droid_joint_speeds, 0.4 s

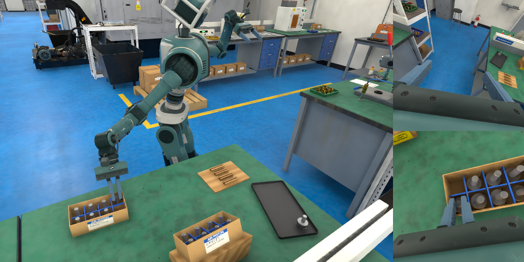R joints -42 5 98 93 -119 71 -35, -116 -674 57, 30 -50 -81, -85 -53 1, 13. L joints 61 57 -7 132 -91 88 22, 398 200 487, 68 -55 -48, -64 -76 -4, 110. Torso joints 486. Base. Camera 212 -1292 726, -7 86 -51, 99 10 4

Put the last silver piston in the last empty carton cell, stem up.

[-0.01, 0.00, 0.00, 0.01, 0.01, 0.01, 0.01, 0.75, 0.00, 0.00, 0.00, 0.00, 0.00, 0.00, 0.00, 0.00, 0.000, 0.000, 0.000, 0.000]
